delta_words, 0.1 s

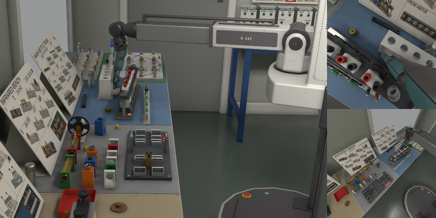R -120 762 2218, 73 66 -17, -67 74 -4, 26, tips 56 104 75, 27 140 92, 4 150 97, -18 141 93, -40 120 81. Base. Camera 849, 1 38 92, 100 -3 0

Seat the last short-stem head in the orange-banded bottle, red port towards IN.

R right 1 near 3 tipaway 0 open 1t500500500i500500499m500501498r500501500 B500500500
